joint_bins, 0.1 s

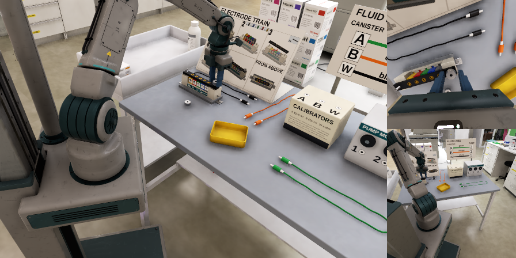R joints -64 40 -40 94 30 57 -6, 497 321 87, 0 0 -100, 34 -94 0, 34. Torso joints 534. Base. Camera 163 -617 637, 20 75 -62, 97 -23 4

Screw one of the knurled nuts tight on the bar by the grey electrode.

136 125 140 127 119 126 92 78 128 128 128 128
